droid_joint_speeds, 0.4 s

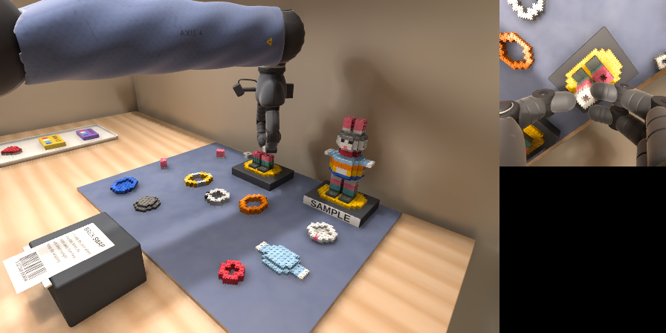R joints 37 0 9 58 -53 -99 0, 934 -234 95, 0 -2 -100, 70 71 -1, 15, tips 0 -20 159, 15 18 160, -15 18 160. Torso joints 926. Base. Camera 417 -638 356, 67 60 -43, 68 -74 2

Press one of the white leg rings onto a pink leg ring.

[0.00, 0.00, 0.00, 0.01, 0.00, -0.01, 0.00, 1.00, 0.000, 0.000, 0.000, 0.000, 0.000, 0.000, 0.000, 0.000, 0.000, 0.000, 0.000, 0.000, 0.002]
